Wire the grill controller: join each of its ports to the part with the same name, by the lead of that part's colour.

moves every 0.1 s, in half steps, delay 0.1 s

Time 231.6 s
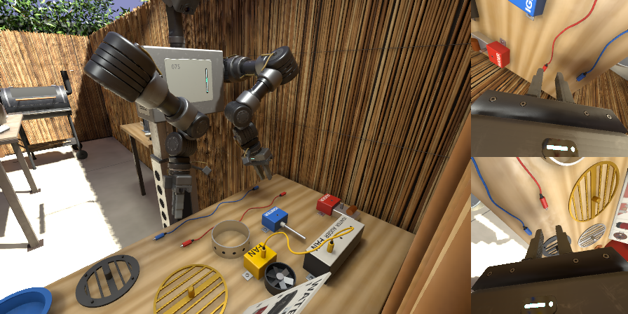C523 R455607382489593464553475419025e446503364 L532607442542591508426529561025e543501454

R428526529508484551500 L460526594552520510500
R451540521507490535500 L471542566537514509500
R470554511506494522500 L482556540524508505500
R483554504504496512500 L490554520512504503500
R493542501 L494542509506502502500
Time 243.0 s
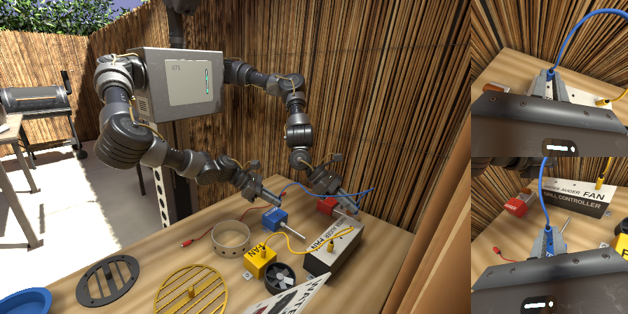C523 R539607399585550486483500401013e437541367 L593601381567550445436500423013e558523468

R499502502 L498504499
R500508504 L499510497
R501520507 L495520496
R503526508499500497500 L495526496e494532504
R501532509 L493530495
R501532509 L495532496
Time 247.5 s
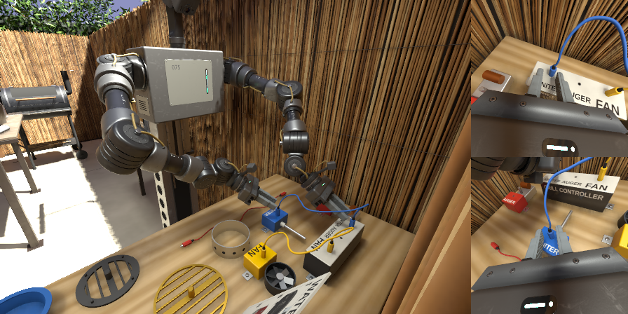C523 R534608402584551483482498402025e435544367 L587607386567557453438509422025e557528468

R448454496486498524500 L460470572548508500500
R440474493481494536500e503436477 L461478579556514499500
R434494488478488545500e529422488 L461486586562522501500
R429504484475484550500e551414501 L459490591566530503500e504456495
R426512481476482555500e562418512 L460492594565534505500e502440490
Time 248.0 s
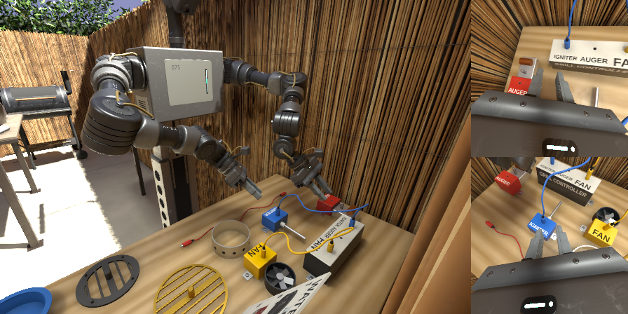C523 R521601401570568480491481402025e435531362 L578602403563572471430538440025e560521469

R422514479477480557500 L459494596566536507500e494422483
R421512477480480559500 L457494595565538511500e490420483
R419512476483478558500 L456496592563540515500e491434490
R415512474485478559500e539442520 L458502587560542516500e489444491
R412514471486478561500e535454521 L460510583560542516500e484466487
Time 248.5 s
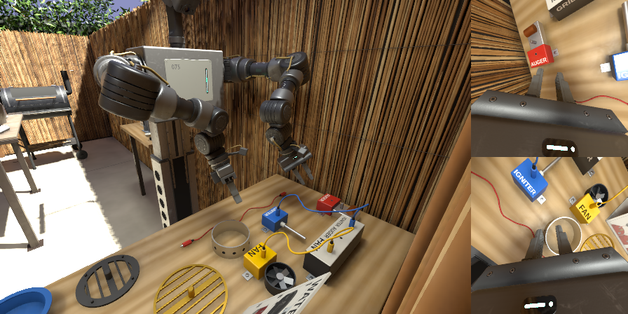C523 R502604396537590477521467408025e447514365 L568600425552585494415552492025e559504467

R410512466488478562500e532460517 L463512576559544515500
R405514462490480563500e533462524 L462520569558546517500
R403512457492482563500e531466524 L465524561556548516500
R404512455492482562500e530484523 L464530557555546518500
R411518458496484559500e525506519 L466534547550544520500
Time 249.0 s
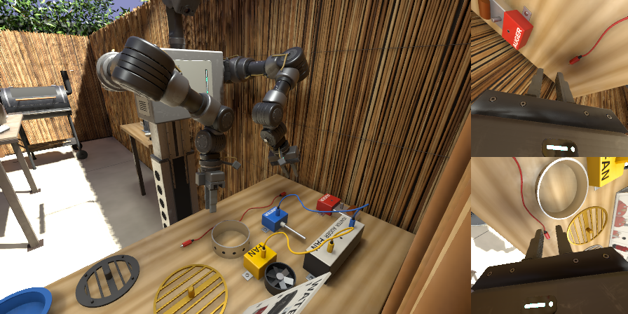C523 R479607387493596472551479417025e454504369 L560605443544588518418532547025e556501464

R426528464497488550500 L469542533542540519500
R448540473499492540500 L472548515532536517500
R473550482500496528500 L475554498523530513500
R489550491500498517500 L480550490514522512500
R497540497499500508500 L486538488508516507500
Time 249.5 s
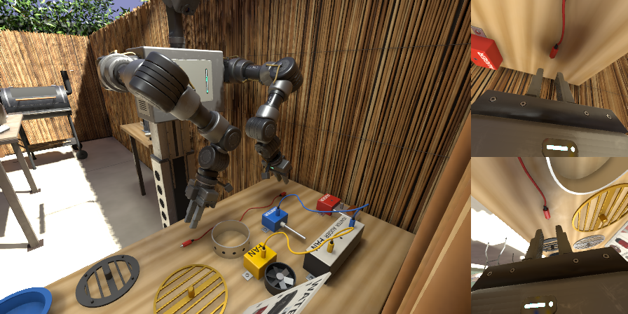C523 R466616380463588469562498422025e460510374 L552616448540586531435503576025e549509458

R502522501 L493520491
hold
R500502500500500500500
hold
R500500500
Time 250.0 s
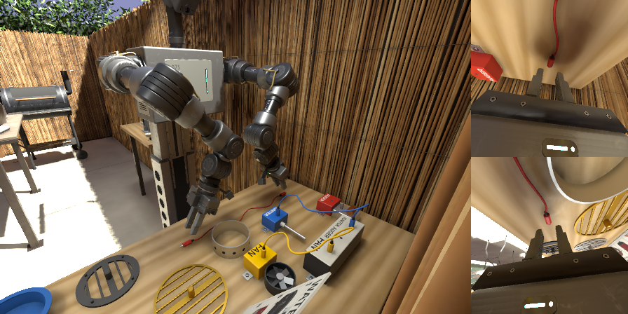C523 R466620380461587469562500422025e462515376 L551620446540586531438500579025e546514457

hold
hold
R498506499 L502506501
R496514499 L503516503
R493528495 L506530507500502500500
R491536494 L510538508
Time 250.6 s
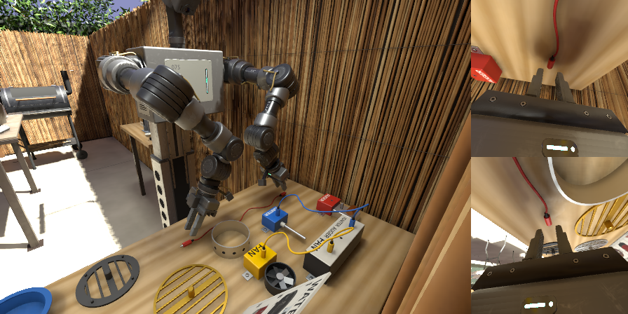C523 R465622380461587469562500422025e462516376 L551622447539586531438500579025e546515457

R490542494499500502500 L511542509
R491538496 L510540508e504536510
R493530497 L508532507e509534515
R496518499 L504520506e508526512
R498510499 L501510503e504514506
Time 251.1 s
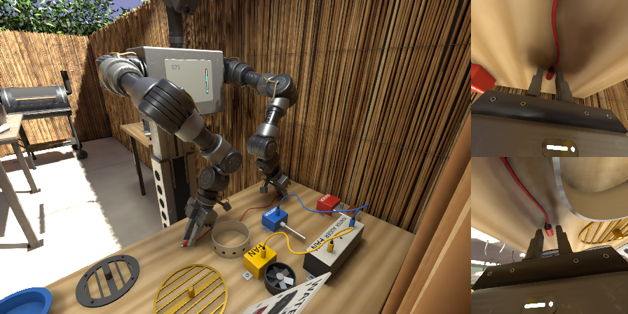C523 R463631378461586469562500422025e461524377 L554631449540586531439500579025e546523458

hold
hold
R500498500500500500475 L500498500499500502475
hold
hold
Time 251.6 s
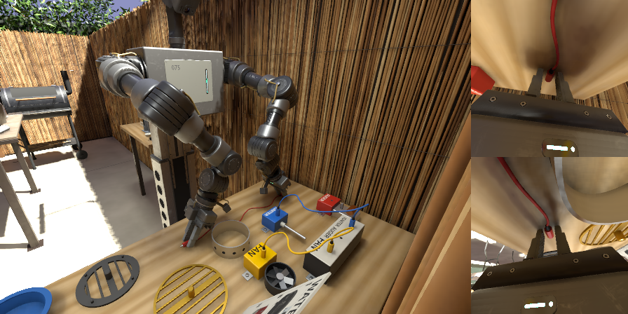C523 R463632378461586469562500422015e461525377 L554632449539587530439500579025e547525459

hold
L500500500
hold
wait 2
R500488500 L501488498
R503470499 L502470494
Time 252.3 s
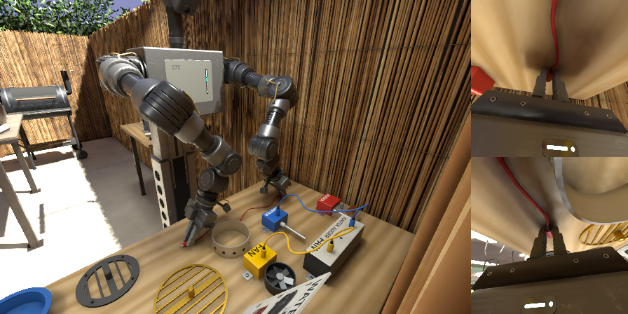C523 R463631378461586469562500422013e461525377 L554632449539587530439500579013e548525459

R505442493 L506442490
R508420490501502498500 L508422486499498497500
R519408490499504493500 L511412483494494493500
R534410490496504488500 L515416480489488489500
R552420489494508478500e492424493 L518430477481478484500e500434496
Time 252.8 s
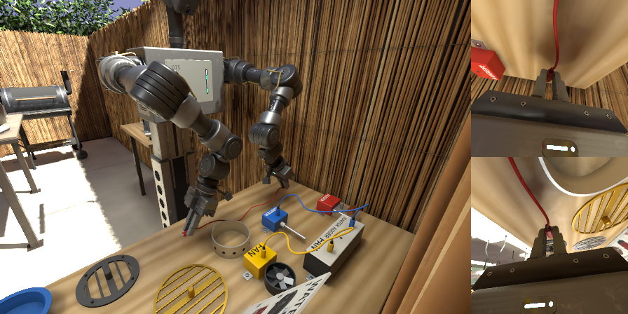C523 R465617377462587469561499421013e459513374 L556618446540587529438502578013e550513460

R571434490493510469500 L521446476474470479500
R590450491493514458500 L521466474464460472500
R603462490493518452500 L524480473456454469500
R612466489495520448500 L525488469451452467500e493496495
R616466491496520447500 L525490471448452468500e480490485
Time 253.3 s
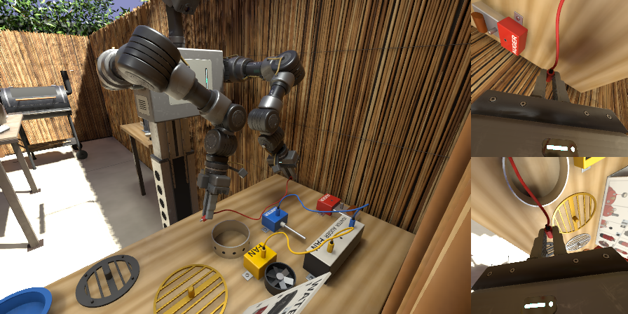C523 R484601374485593466550478416013e457498372 L561605440550584520422533554013e550504459

R615466493498518445500 L525490471443454470500e485488490
R615464493503518445500 L523488470440454473500
R613466494506518447500 L522490472438454477500
R615464493507518445500 L525490471437454479500
R615464493509518445500 L525490471436458483500
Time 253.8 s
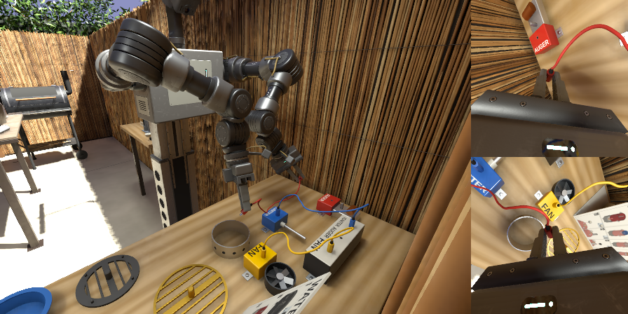C523 R512593372521592466520461410013e454496370 L566603432564577503423564496014e548503458

R613464492514518445500 L525488471435460485500e492506493
R613462492515516446500e486526488 L522488472432460486500e480500490
R613462494517514447500e490532492 L522488472432462488500e485506490
R613460494520512445500e493540491 L521486470430464491500
R610464495524510447500e494546493 L525488471429466493500
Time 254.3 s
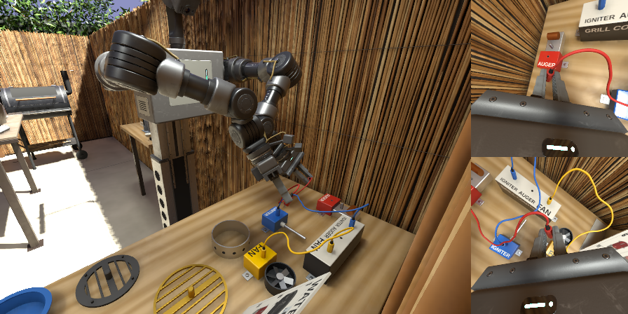C523 R540583369555577469490469405013e451502367 L572600425574565487443553437014e546505456

R607468496524508451500 L524492473432470496500
R599476495522506455500 L522496477439476497500
R581496496517504464500 L521502480449482499500
R564516496513502473500 L520508482461486499500
R548538498509500484500 L521516485476492501500e513528512
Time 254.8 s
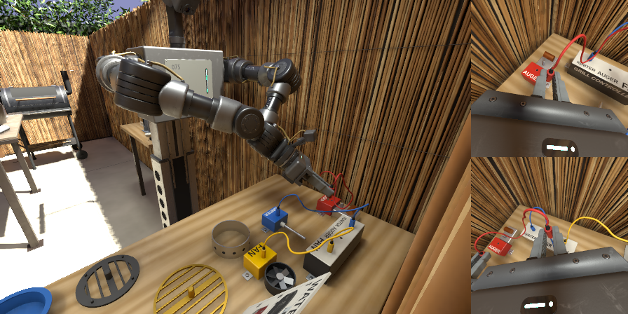C523 R565577368579556476475494403014e453514369 L578599418581553473462511408014e547511457

R536556497506500491500 L522524489487496499500
R527568498501500496500 L523530492
R523572496 L520532493e513528512
R519570495 L520530493e521534522
R519564497 L517530494e523532522
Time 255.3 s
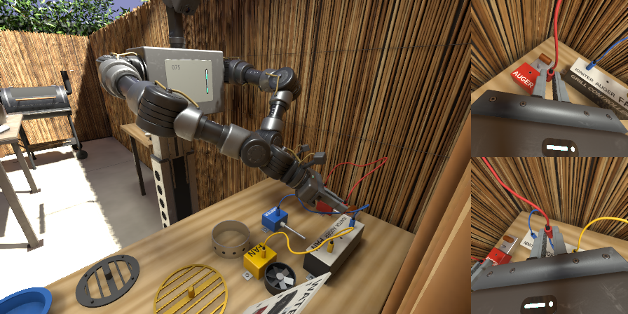C523 R575590366583551478474500403014e459527376 L583604415582549471466500406014e549518459

R513550499 L514522497e518528520
R509532499 L508514497e512518513
R503514499 L503506499
hold
hold
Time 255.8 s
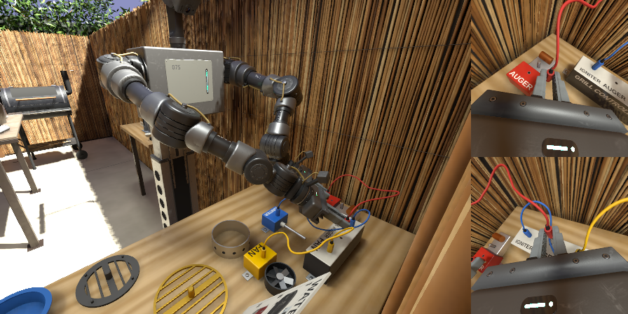C523 R578600365583551478475500403014e464536384 L586610414582549471466500406013e553525463

hold
hold
hold
hold
hold
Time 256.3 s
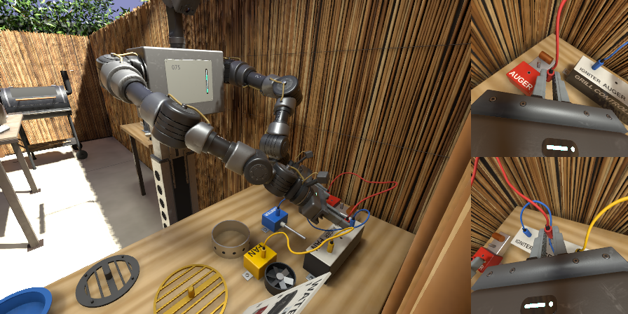C523 R578601365583551478475500403014e464536384 L586610414582549471466500406013e553525463

hold
hold
hold
R500490500
R500478500
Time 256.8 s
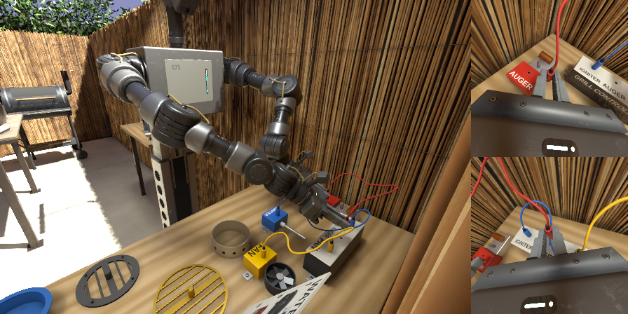C523 R578601365583551478475500403014e464536384 L586609414582549471466500406013e553525463

R500456500
R499440502
R500432500
R500436500
R500450500
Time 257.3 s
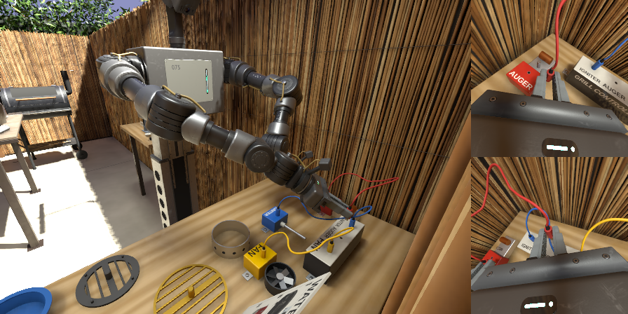C523 R578590365583550478474500403014e462528379 L586609414582549471466500406013e553525463

R500468500
hold
R500496500
hold
hold
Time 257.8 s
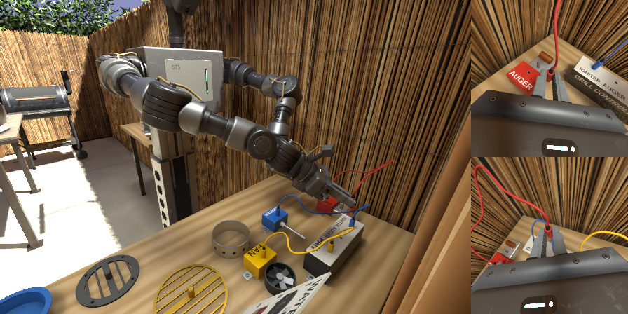C523 R578583365583551478475500403014e461523377 L586609414582549471466500406013e553525463

hold
hold
hold
hold
R501494509
R503488519
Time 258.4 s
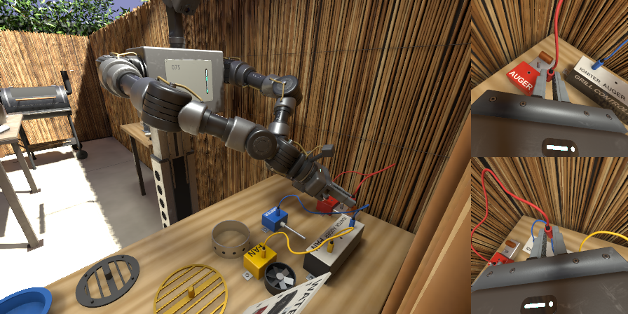C523 R578583365583551478475500403014e461523377 L586609414582549471466500406013e553525463

R507490531
R510502539
R509524536
R507544526
R502562512
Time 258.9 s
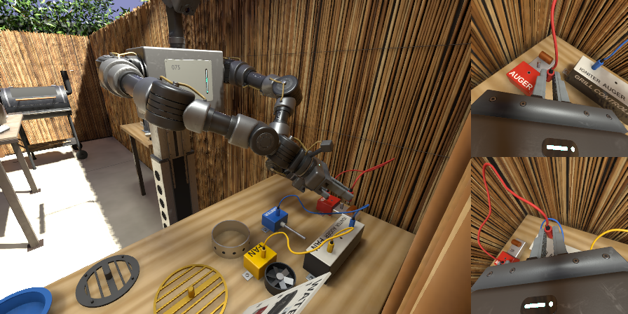C523 R580584373583551478474500403014e464526380 L586609414582549471466500406013e553525463

R500566500
R494560487
R493548480
R492532471
R492520467
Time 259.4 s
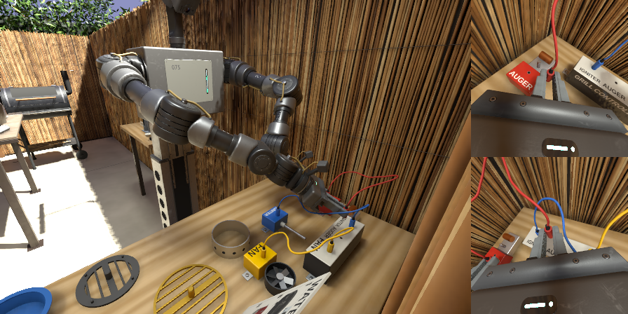C523 R579597372583551478475500403014e464534383 L586609414582549471466500406013e553525463

R491510468
R492508477
R496504488
hold
hold
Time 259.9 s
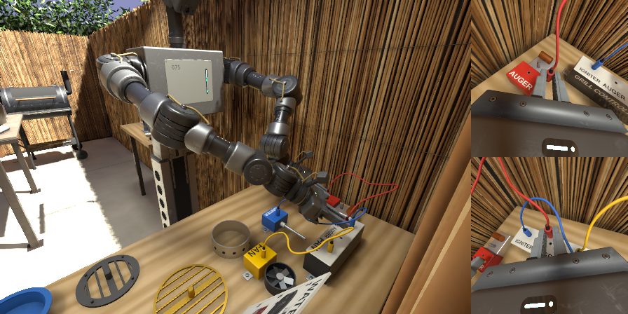C523 R578601365583551478475500403014e463536384 L586609414582549471466500406013e553525463

hold
hold
hold
hold
hold
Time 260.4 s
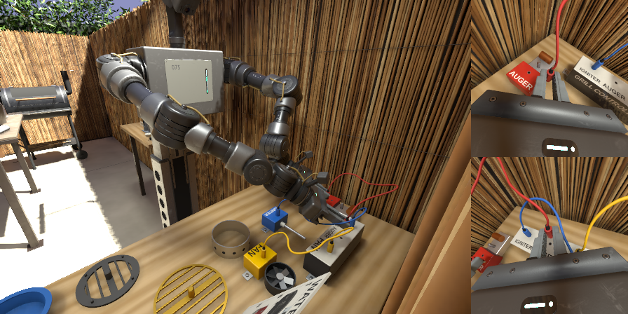C523 R578601365583551478475500403014e464536384 L586609414582549471466500406013e553525463

R501502503 L508502507
R500506504 L516502515e520504519
R501514509 L532506528e544508541
R503520510 L541510538499500502500e553512556
R504526510 L542516541e550516559
R503530510 L534520533e541514549
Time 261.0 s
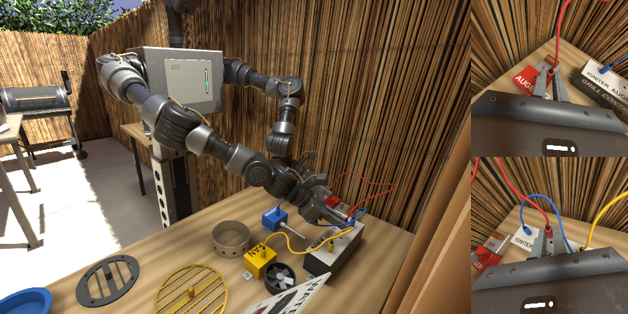C523 R578603367583551478475500403014e464538385 L591611419582550471466500406013e559526470

R501528507 L520522519e520518532
R499526502 L507522505e508518516
R498494499 L500498500
hold
hold
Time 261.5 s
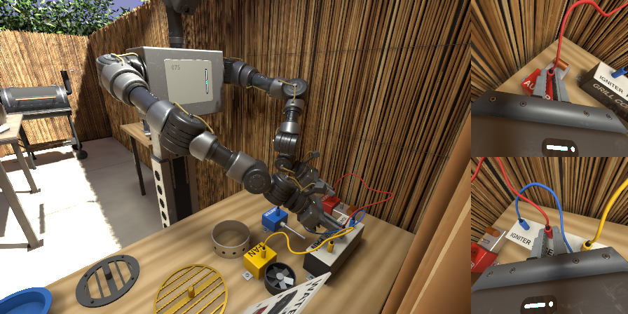C523 R578609368583551478475500403014e465542389 L596613422582550470466500406013e564528476

hold
hold
R500500500
hold
hold
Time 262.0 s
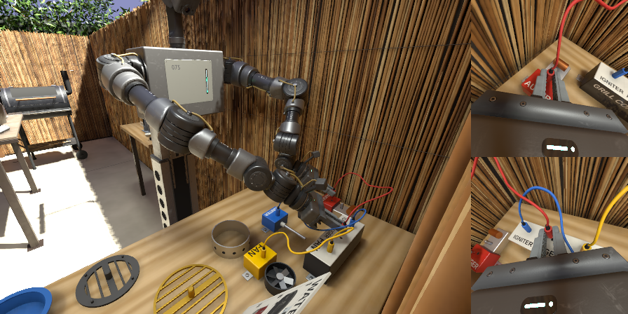C523 R579607368583551478475500403014e465541388 L596613423582550471466500406013e564528476

hold
hold
hold
L499498502500492500500
L500494504500484500500
L501490507500472500500
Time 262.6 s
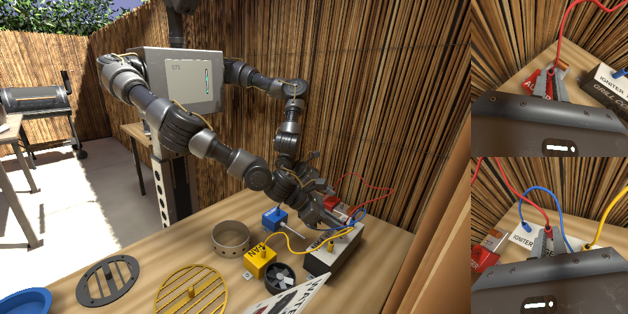C523 R579607368583551478475500403014e465541388 L596613423582550472468499405013e564528475

L503488508501466498500
L501490509501466498500
L500492506501474498500
L500494504501486498500
hold
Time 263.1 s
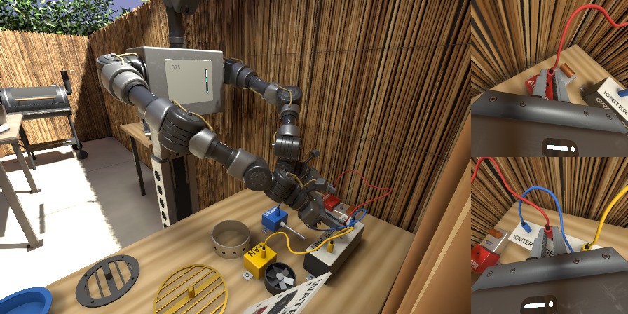C523 R579607368583551478475500403014e465541388 L596611424586550493492500400013e556535470

hold
L499500502
hold
hold
hold
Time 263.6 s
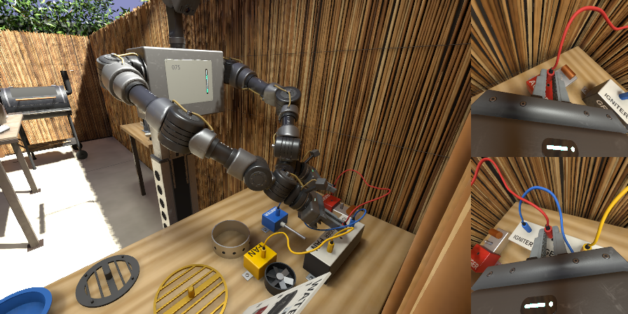C523 R579607368583551478475500403014e465541388 L596610425587549494493500400013e555535469

R498502499 L500508496
R498506499 L499518493
R498512499 L499526491
R500518500 L499526493499500502500
R499522502 L499524497
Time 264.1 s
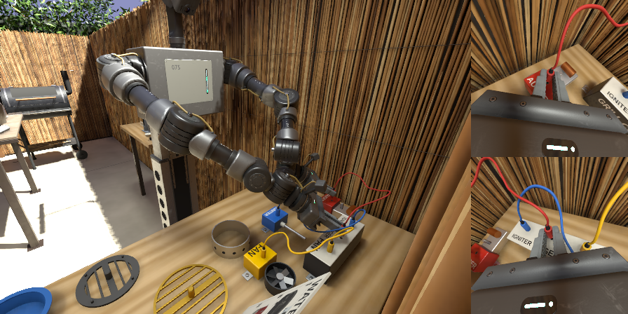C523 R578608368583551478475500403014e465542389 L596614423587549495494500400013e553537468

R499522502 L500522500
R499526502 L499524502
R498530499 L499526502
R498534499 L497528501
R500532500 L500530500
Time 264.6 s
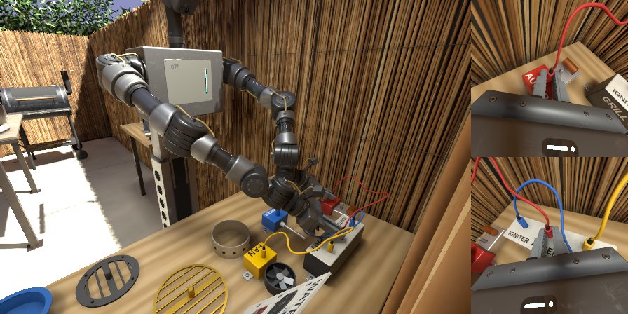C523 R578612368585548478475500403014e467547394 L596618423588548494493499400013e551540468

R498532499
L500526500
hold
hold
R500524500 L500518500
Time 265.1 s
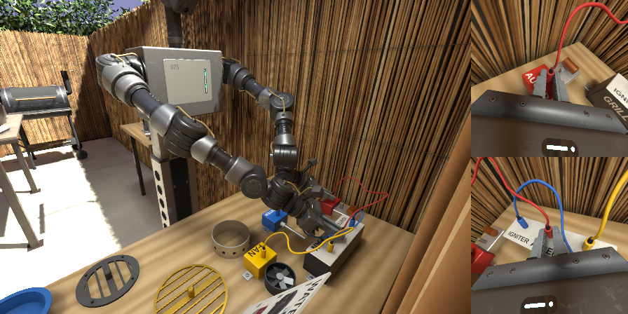C523 R578612368585547477474500403014e467548395 L596618423588547494494499400013e550541468

R500514500 L500510500
R500504500 L500502500
R498496499 L500496500502500505500
R497494501
L497494501
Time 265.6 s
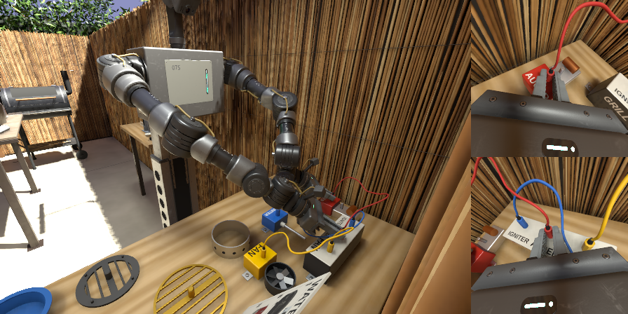C523 R579612368584550478475500403014e466545391 L596618423587550495494500400013e552540468

R497494501
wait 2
L497496501
hold
R497494501
hold
R497494501501500498511 L497498501500500500512
hold
